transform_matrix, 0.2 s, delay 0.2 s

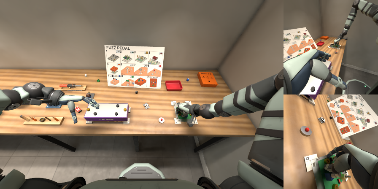R 455 -243 31, 0 0 -100, 87 50 0, 9, tips 7 25 105, 19 57 106, 6 37 62, -8 35 55. L 354 239 225, -56 -51 -66, -67 75 -1, 81, tips 13 10 103, 18 -89 104, 3 -89 105, -11 -90 102. Base. Head 0 52. Camera 130 1 644, 62 0 -78, 0 -100 0
right matrix: -0.499 0.867 0.003 0.455 0.866 0.499 -0.003 -0.243 -0.004 0.001 -1.000 0.031; gripper: 0.009; thumb: 0.007 0.025 0.105; index: 0.019 0.057 0.106; middle: 0.006 0.037 0.062; ring: -0.008 0.035 0.055
left matrix: -0.496 -0.667 -0.556 0.354 -0.434 0.745 -0.506 0.239 0.752 -0.010 -0.659 0.225; gripper: 0.081; thumb: 0.013 0.010 0.103; index: 0.018 -0.089 0.104; middle: 0.003 -0.089 0.105; ring: -0.011 -0.090 0.102
base: 0.000 0.000 0.000
head: 0.000 0.900

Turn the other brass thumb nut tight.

right matrix: -0.499 0.866 0.003 0.455 0.866 0.499 -0.004 -0.243 -0.004 0.001 -1.000 0.031; gripper: 0.001; thumb: 0.006 0.037 0.104; index: 0.021 0.045 0.105; ring: -0.008 0.035 0.054
left matrix: -0.497 -0.667 -0.556 0.354 -0.435 0.745 -0.506 0.239 0.751 -0.009 -0.660 0.225
head: -0.002 0.899
